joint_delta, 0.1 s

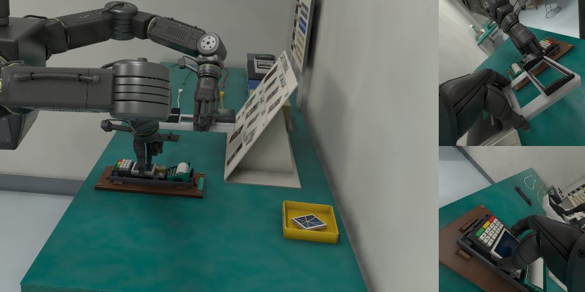R joints 100 25 -114 123 66 -34 27, 364 56 42, 5 0 -100, 13 99 1, 51, tips 13 7 105, 20 70 105, 5 71 105, -9 36 47, -18 35 43. L joints 102 52 -108 90 134 -67 -71, 501 193 114, -3 -1 -100, 12 99 -1, 74, tips 12 6 105, 18 -82 107, 3 -80 106, -10 -80 104, -25 -90 84. Torso joints 582. Base. Camera 382 -1179 568, 12 93 -35, 99 -10 8

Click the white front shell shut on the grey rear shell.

R500501499500500501498502t500499500i500501500m500501500r500499500l500500500 L500500500500500500500484t501456498i500521502m501518498r501507500l500502501 B500500500
